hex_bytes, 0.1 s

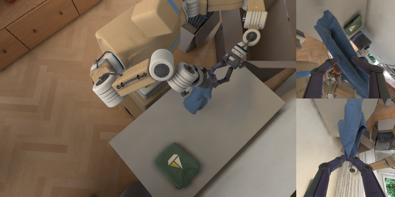R 236 706 286, 62 73 29, -55 14 83, 0, tips 0 -5 147, 0 8 148. L 295 870 338, -56 57 -60, 33 -51 -79, 31, tips 0 24 146, 0 -24 147. Base. Camera 1941, -1 96 28, 100 2 0

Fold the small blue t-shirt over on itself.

800800800800800800FFF800800800800800800800800800800800800C1D800800800800800800800800800
